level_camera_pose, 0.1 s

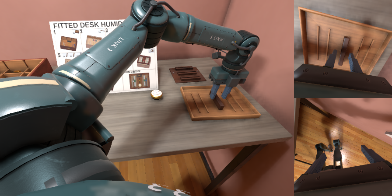R 389 168 -91, 1 100 1, 71 0 -71, 110. L 288 361 416, 0 100 0, 100 0 5, 38. Base. Head 45 42. Camera 401, 0 67 74, 100 0 0
R597542227501600501571500429110 L572590354500600500600500505038 B500500500 E500500

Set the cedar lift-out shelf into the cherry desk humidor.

L572594354500600500600500505038
